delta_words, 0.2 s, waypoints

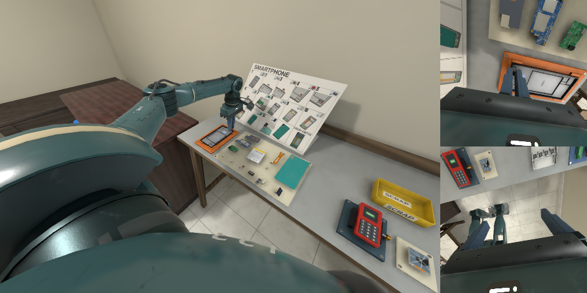R 454 200 -87, 0 100 0, 74 0 -67, 110. L 54 422 598, 1 100 0, -67 0 -75, 7. Base. Camera 459, 0 68 73, 100 0 0

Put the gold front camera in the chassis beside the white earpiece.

R right 0 L left 1 down 5 cw 1 open 1 B500500500
